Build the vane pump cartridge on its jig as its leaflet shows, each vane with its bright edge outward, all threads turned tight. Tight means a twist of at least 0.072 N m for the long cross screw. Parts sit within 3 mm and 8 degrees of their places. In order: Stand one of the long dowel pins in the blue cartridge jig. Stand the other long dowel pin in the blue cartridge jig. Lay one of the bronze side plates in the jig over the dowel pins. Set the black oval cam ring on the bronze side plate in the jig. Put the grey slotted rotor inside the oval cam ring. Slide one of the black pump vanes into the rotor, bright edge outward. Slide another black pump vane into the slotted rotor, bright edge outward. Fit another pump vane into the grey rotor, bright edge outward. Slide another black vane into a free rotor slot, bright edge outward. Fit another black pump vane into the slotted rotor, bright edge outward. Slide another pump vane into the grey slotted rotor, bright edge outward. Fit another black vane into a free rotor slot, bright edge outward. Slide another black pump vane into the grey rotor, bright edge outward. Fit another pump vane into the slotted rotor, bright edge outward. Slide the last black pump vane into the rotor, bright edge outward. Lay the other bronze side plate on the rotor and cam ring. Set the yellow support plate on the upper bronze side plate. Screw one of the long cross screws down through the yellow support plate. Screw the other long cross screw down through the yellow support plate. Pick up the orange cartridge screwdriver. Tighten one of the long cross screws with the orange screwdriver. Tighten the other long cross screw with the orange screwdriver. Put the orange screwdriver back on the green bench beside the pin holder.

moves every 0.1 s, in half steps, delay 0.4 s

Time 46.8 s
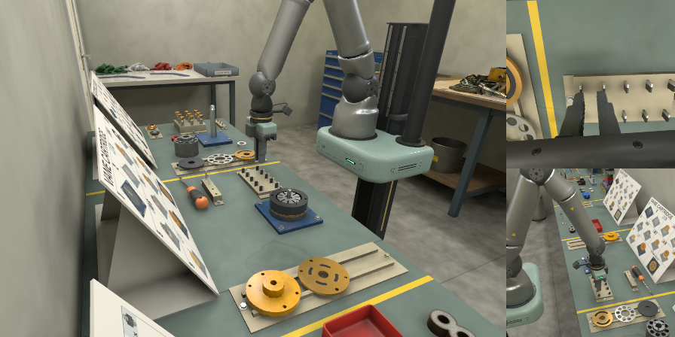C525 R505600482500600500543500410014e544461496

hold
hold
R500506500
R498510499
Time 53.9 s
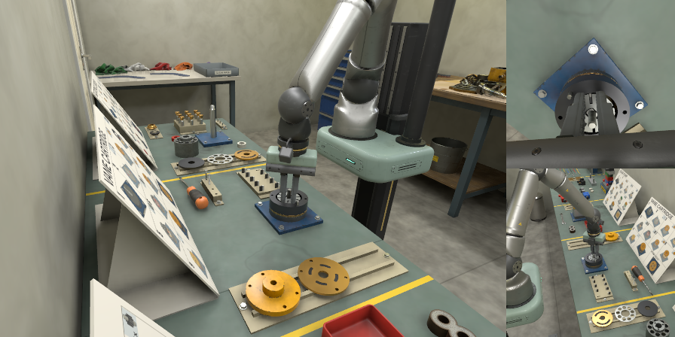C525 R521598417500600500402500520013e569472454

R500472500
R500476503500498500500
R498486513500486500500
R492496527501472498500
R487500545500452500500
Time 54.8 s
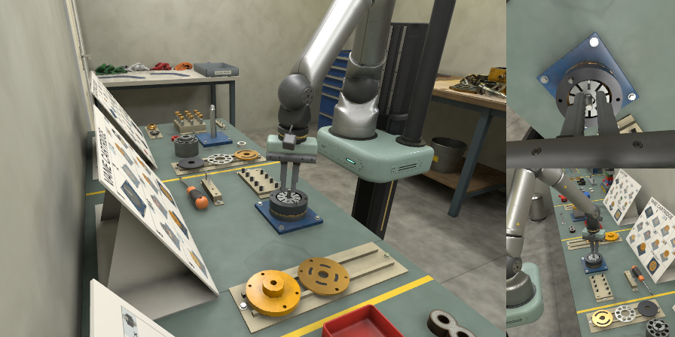C525 R520591422500600500400500503013e568466462

R479500584500408500500
R479500584501408498500
R479500584501408498500
R481500583500408500500
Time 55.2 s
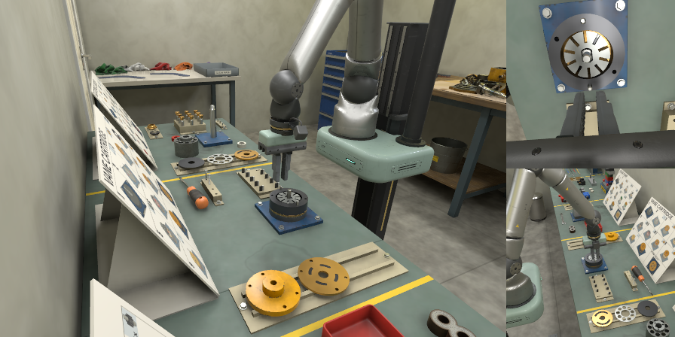C525 R516591441500600500422499437013e561461474

R479502582500410500500
R481512576502418501500
R483524562502430501500
R489540544500450500500
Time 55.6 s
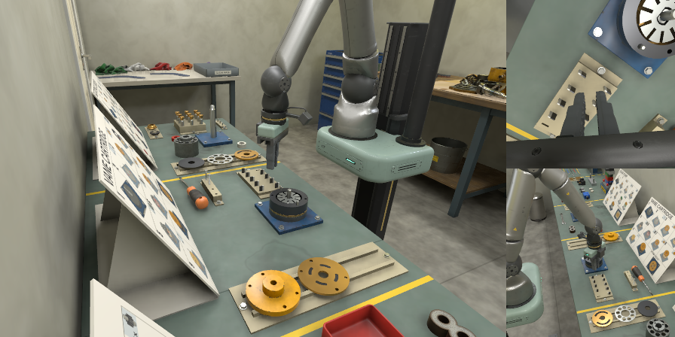C525 R512591458500600500474500404013e556458487

R493550530500468500500
R496546515500484500500
R499534504
R500522500
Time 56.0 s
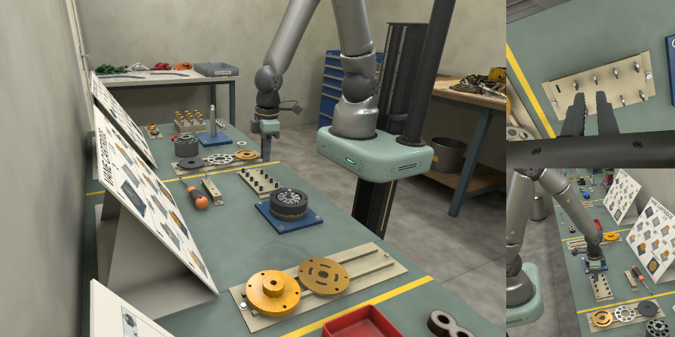C525 R508595473500600500531500405013e548459494

R500512500
hold
hold
hold
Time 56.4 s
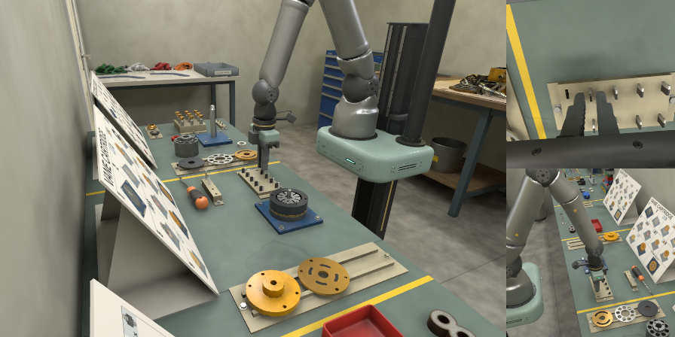C525 R508604476500600500541500409013e541463492

R500500500500500500487
hold
hold
hold
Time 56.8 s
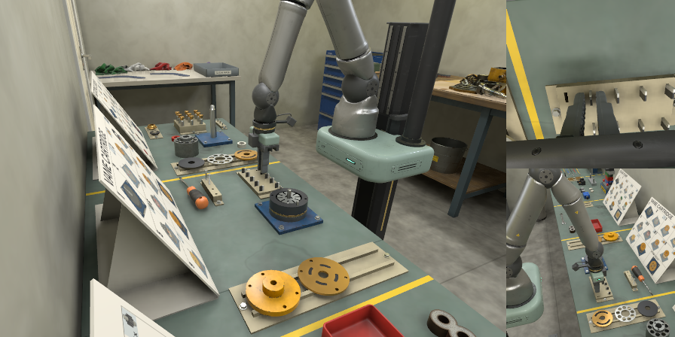C525 R508605476500600500541500409013e541464492

R500492500
R500480500
R503464492500506500500
R507446478500516500500
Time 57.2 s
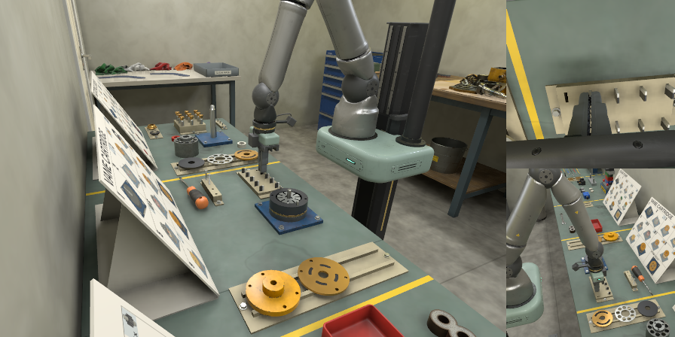C525 R508605476500600500541500409002e541464492

R512436457500532500500
R521434436501550498500
R525446419501562498500
R529462407500572500500
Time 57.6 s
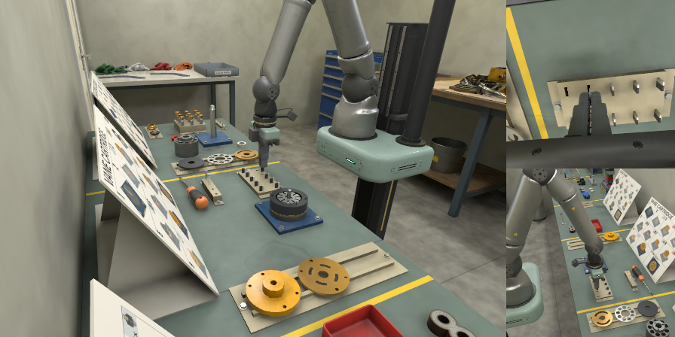C525 R508597474500600500535500406002e548459493

R530480400500576500500
R530492400500578500500
R530500403500578500500
R531500401499578502500
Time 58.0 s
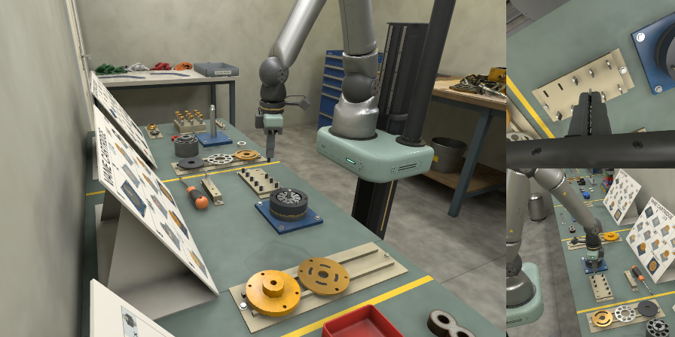C525 R514585456500600500490500401002e560456489

R528500406499574502500
R527500418498566499500
R521508436498552499500
R513520455500536500500
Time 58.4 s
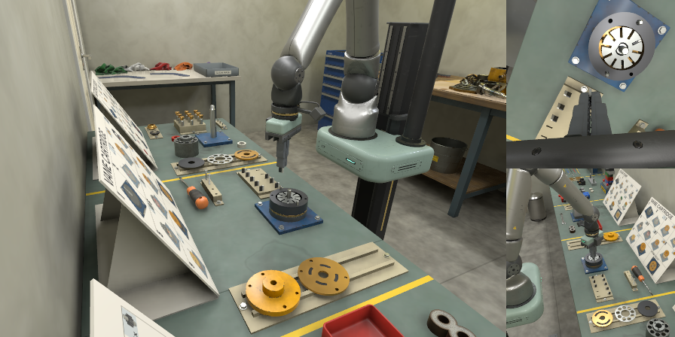C525 R520584434500600501435500424002e564459477

R508530473500520500500
R502534491499508502500
R500528500
R500516500
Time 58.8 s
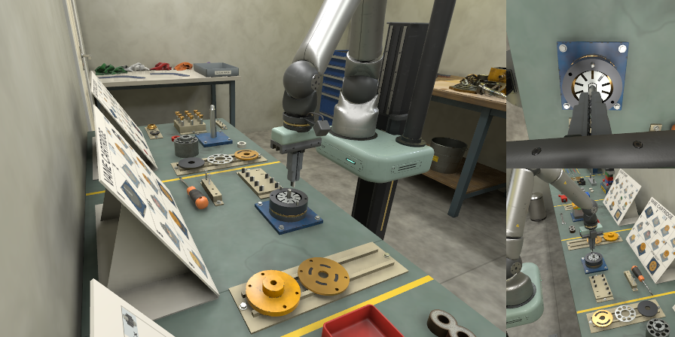C525 R524586419500600500411501455002e567464466

R500508500
hold
hold
hold
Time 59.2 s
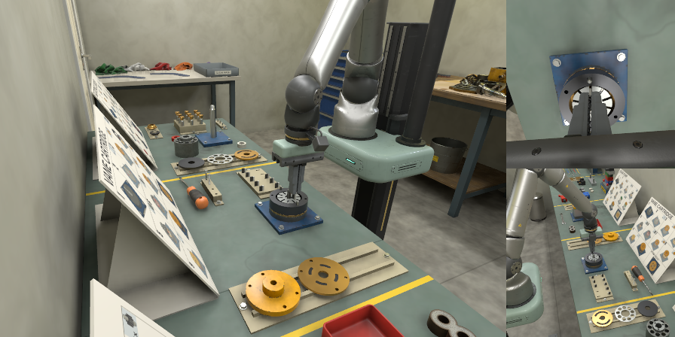C525 R525592418500600500409500459002e566466463

R502502501
R502506501
R500510500
R500512500
hold
R500502500
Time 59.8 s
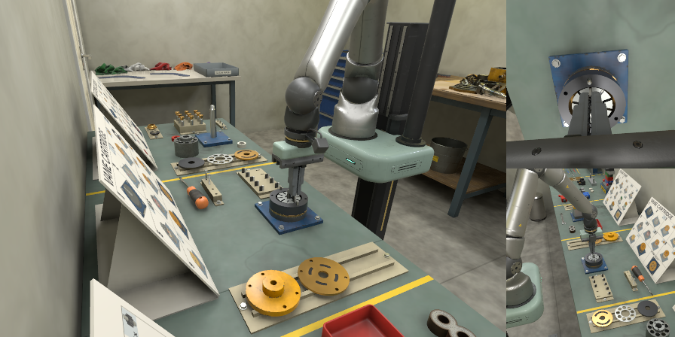C525 R525593418500600500409500459002e566467462

hold
hold
R500506500
R500514500
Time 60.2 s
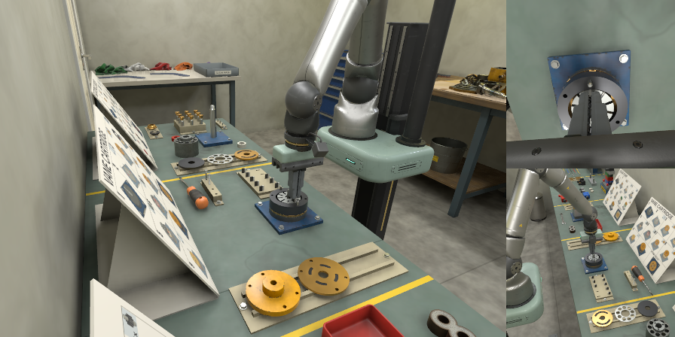C525 R525595418500600500409500458002e565467461

R500514500
R500510500
hold
R500502500500500500511
hold
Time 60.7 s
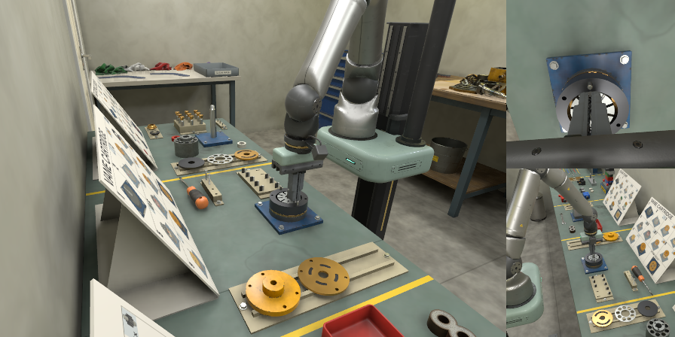C525 R525597418500600500409500458002e564468460

hold
hold
hold
hold
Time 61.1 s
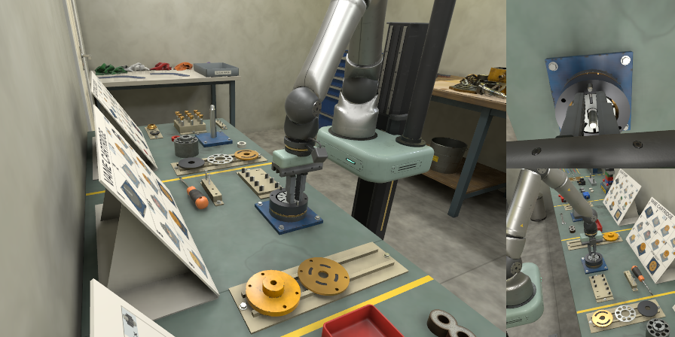C525 R525598418500600500409500458013e564469460

R500486500
R500474500
R500470500
R499476502500498500500
R495486516501486498500
R491496536501470498500
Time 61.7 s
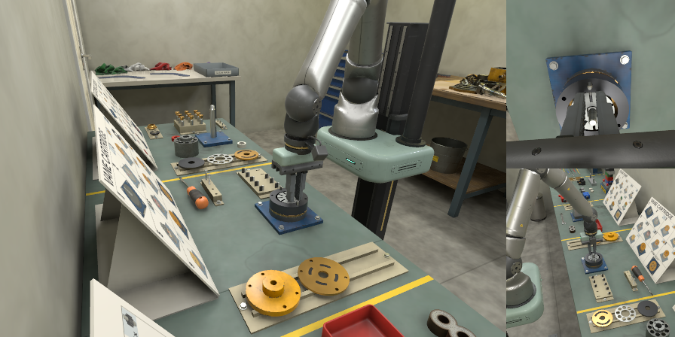C525 R525595418500600500409500458013e565467461

R483500557500448500500
R476500579500430500500
R471500596500416500500
R471500603500408500500
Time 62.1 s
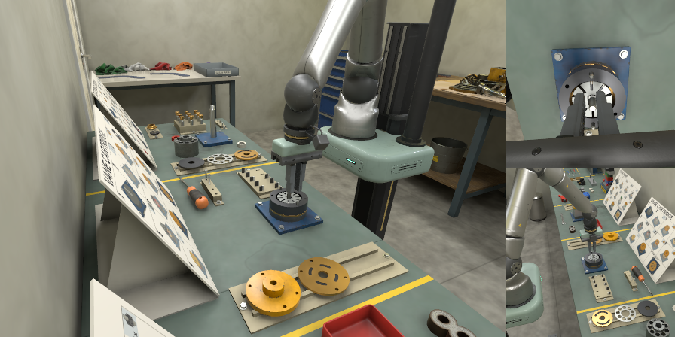C525 R524591422500600500415500448013e565465466

R470498607500404500500
R470502607500404500500
R474512595501414498500
R477524580501426498500
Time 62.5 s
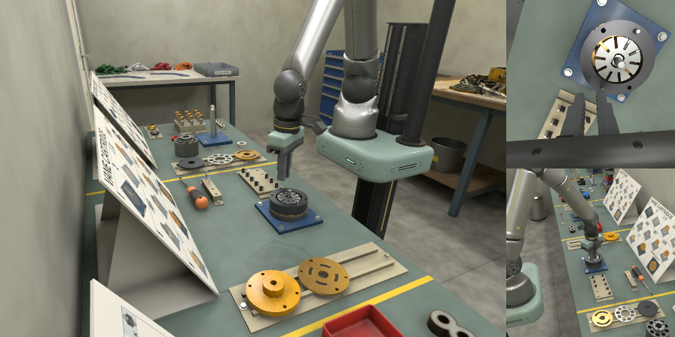C525 R518591442500600500461500408013e558460479

R481540558500446500500
R489552539502466501500
R494546518502482501500
R499534504
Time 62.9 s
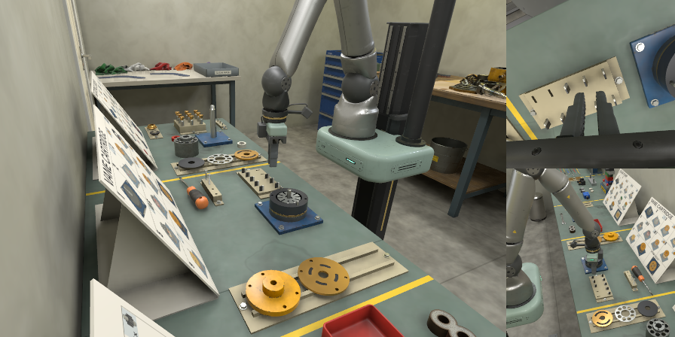C525 R513594463500600500526500403013e552458491

R502522501
R500512500
hold
hold
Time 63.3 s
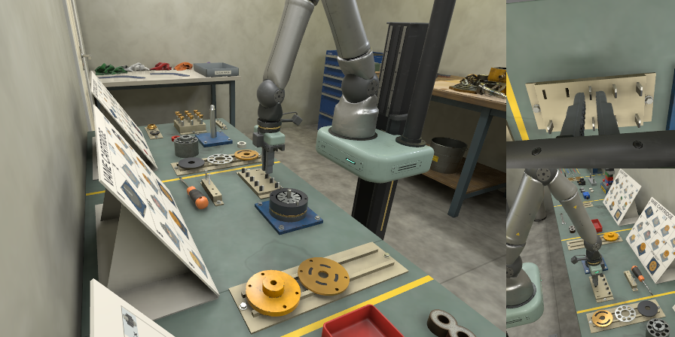C525 R511604469500600500541500409013e543463490

hold
R500500500500500500487
hold
hold
hold
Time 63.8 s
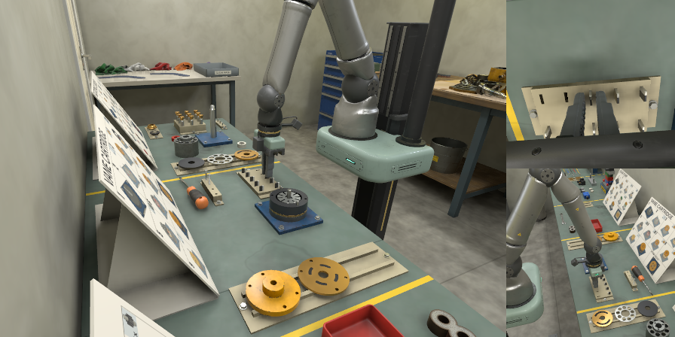C525 R511605469500600500541500409013e542464489

R500494500
R500482500
R504466491500504500500
R510450477500512500500
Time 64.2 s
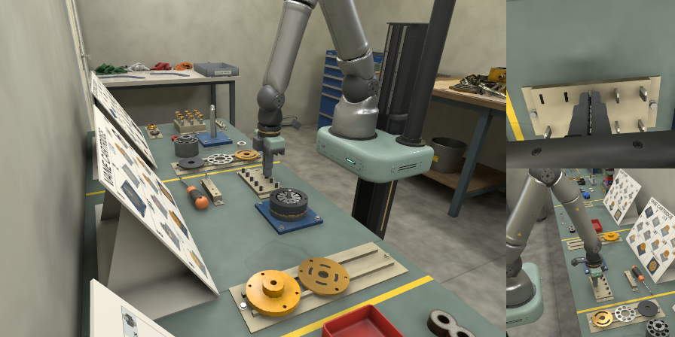C525 R511605469500600500541500409002e542464489

R515440456500524500500
R522440434500538500500
R529448414500548500500
R535464404500552500500
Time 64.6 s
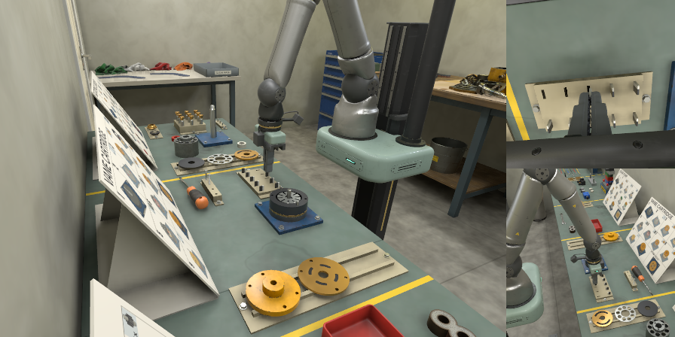C525 R512598466500600500537500407002e549460491

R537480400498556499500
R537494398498558499500
R533500405500554500500
R530500413500548500500
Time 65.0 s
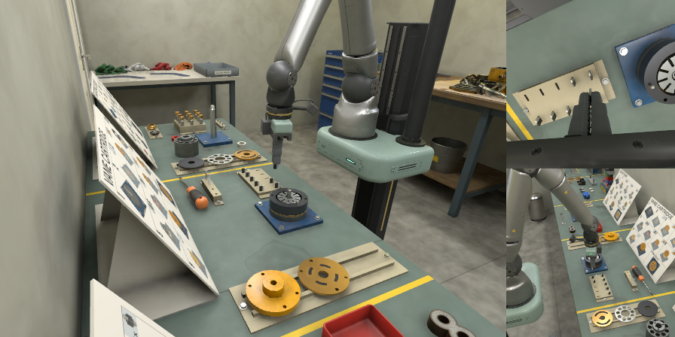C525 R518587448499600500503500400002e559457486

R525506434500538500500
R516518455500526500500
R509524474497516500500
R503526490
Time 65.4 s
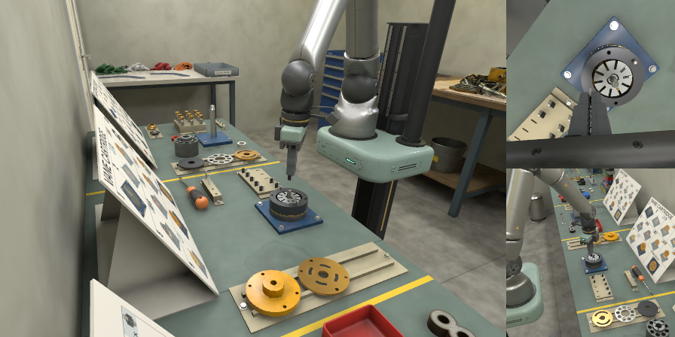C525 R525586427500600501463501407002e563460475

R500522500
R500514500
R500506500
hold
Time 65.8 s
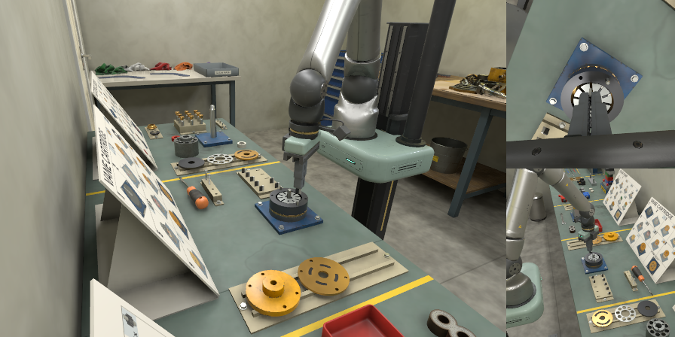C525 R527590420500600500451500413002e563464469

hold
hold
R500504500
R500506500
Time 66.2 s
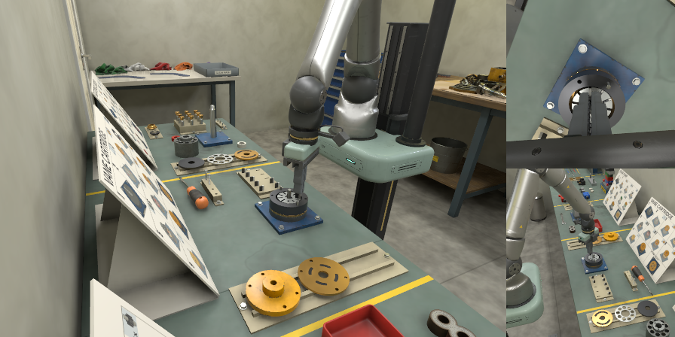C525 R527592420500600500451499413002e562464468

R500510500
R500510500
R500508500
R500502500500498500500
hold
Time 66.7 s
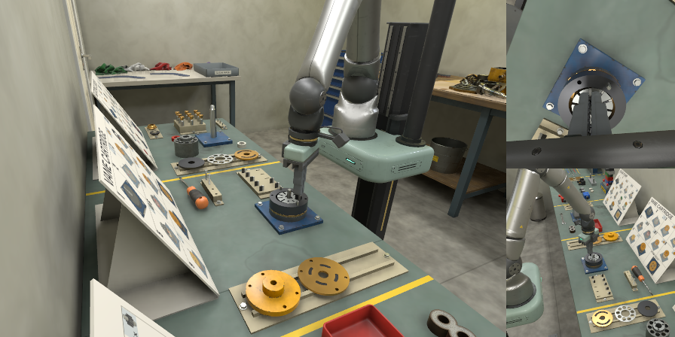C525 R527594420500600500451500413002e561465467

hold
R500508500
R500514500
R500514500
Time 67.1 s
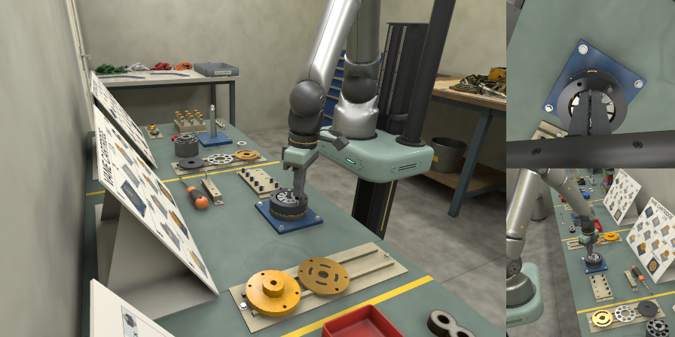C525 R527595420500600500452500412002e561465466

R500508500
R500504500
R500502500500500500511
hold
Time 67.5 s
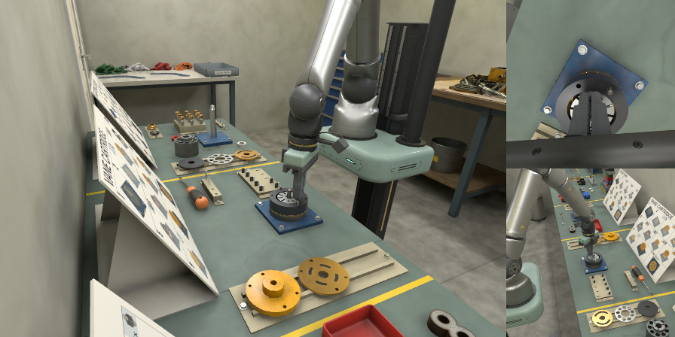C525 R527597420500600500452500412002e560467465

hold
hold
hold
hold
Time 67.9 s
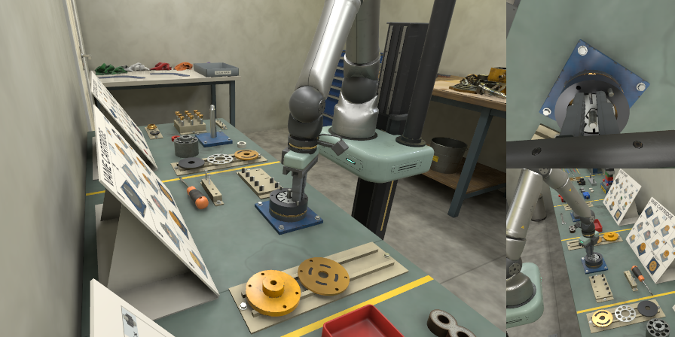C525 R527597420500600500452500412013e560467465

hold
hold
hold
hold
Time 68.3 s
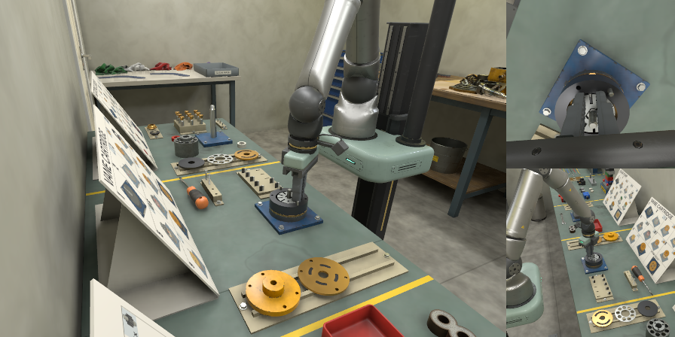C525 R527597420500600500452500412013e560467465

R500488500
R500474500
R502470501
R500476503
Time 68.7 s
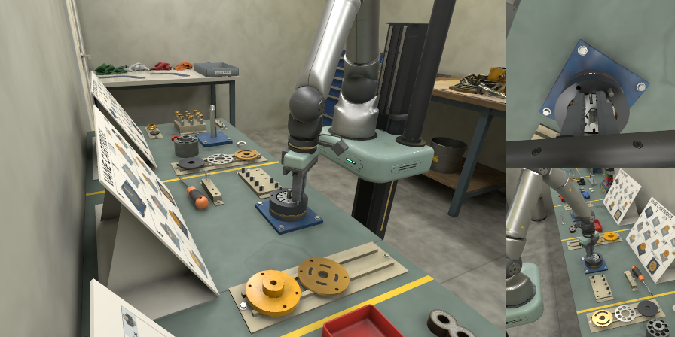C525 R527597420500600500452500412013e560467465

R495486514500492500500
R490496527500482500500
R483500547500470500500
R479500564501458498500
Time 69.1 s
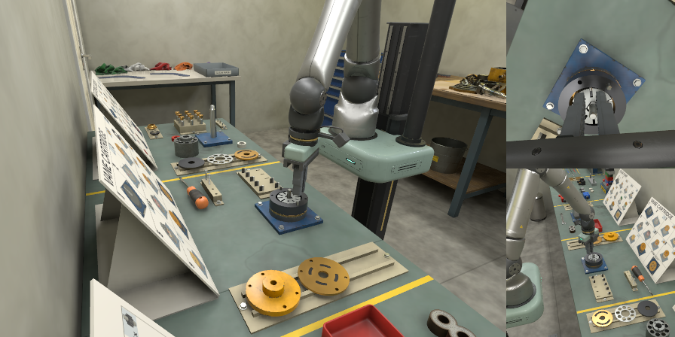C525 R527592420500600500452500412013e562464468

R475500576500450500500
R471500583500446500500
R471500586500444500500
R471502586502444501500
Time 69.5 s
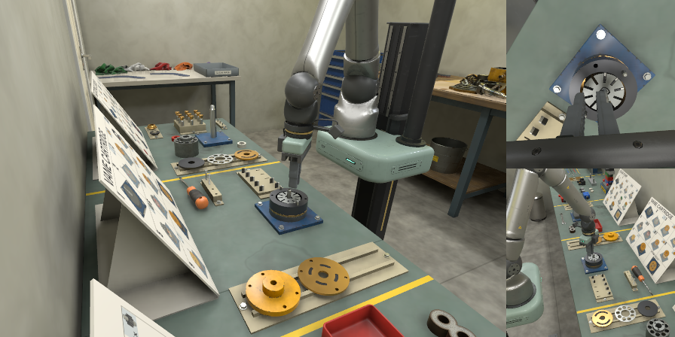C525 R524591430500600500473500404013e559462474

R474510578502448501500
R478524566501456498500
R484542548501468498500
R490552530500480500500
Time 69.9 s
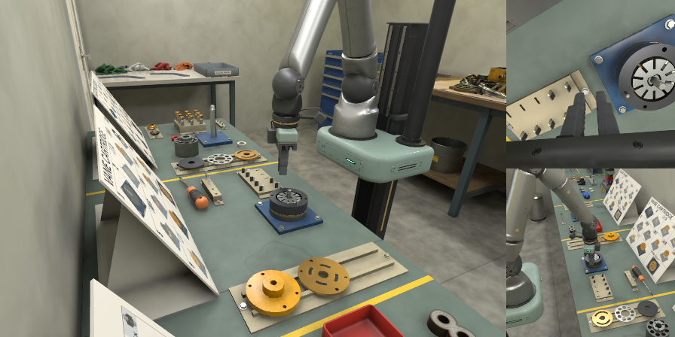C525 R518591449500600500515500401013e556458486

R495546514500490500500
R498534503
R500520500
R500510500
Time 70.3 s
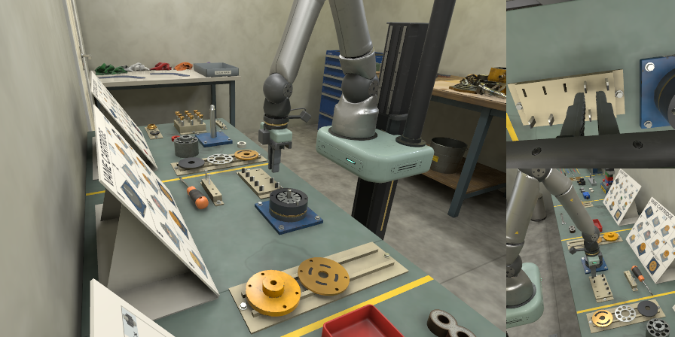C525 R515600461500600500540500408013e547461488

R500504500
hold
hold
R500500500500500500487
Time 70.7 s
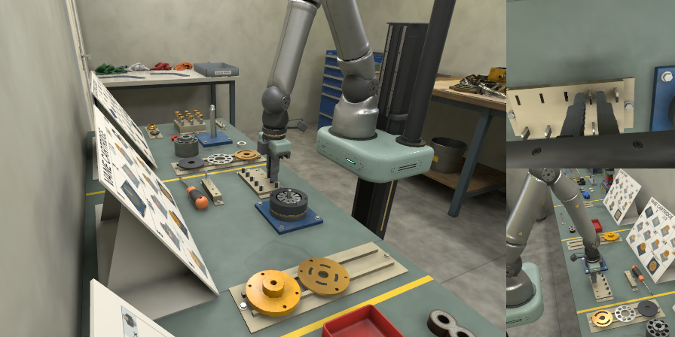C525 R514605461500600500541500409013e543464485

hold
hold
hold
R500498500
R500486500
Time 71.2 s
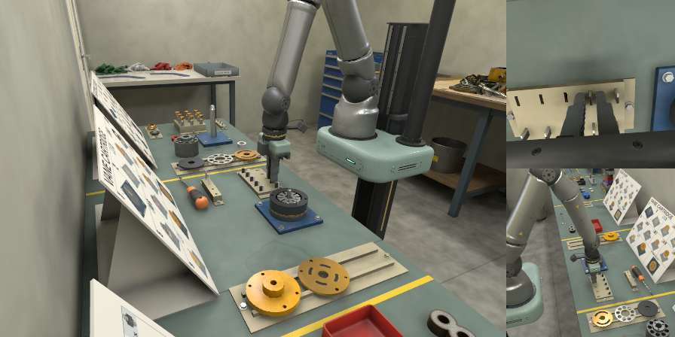C525 R514605461500600500541500409002e543464485

R502472497
R506454485500504500500
R512442467500508500500
R522450444500512500500
R530468423500518500500
